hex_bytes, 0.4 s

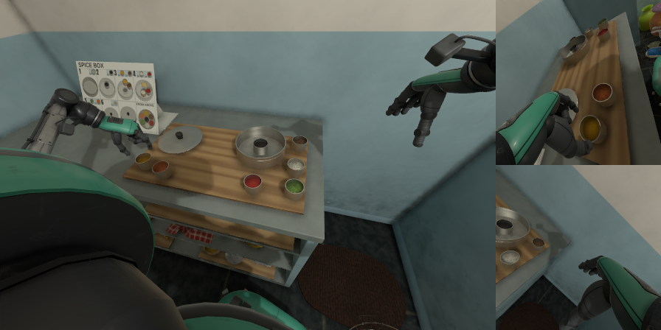R 341 249 342, 0 100 0, 10 0 100, 96, tips 15 -12 123, 21 106 124, 4 106 125, -13 107 122, -28 104 102. L -415 413 480, 0 100 0, -94 0 -33, 40, tips 15 -9 124, 15 -84 125, 6 -43 74, -10 -40 66, -21 -39 59. Base. Camera 504, -4 73 68, 100 5 0

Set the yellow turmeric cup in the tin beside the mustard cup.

80080080080080080000080080080080080080080080080080080080080080080081480888580080080086A8018348008007CF800800800800800800800800800800800800800
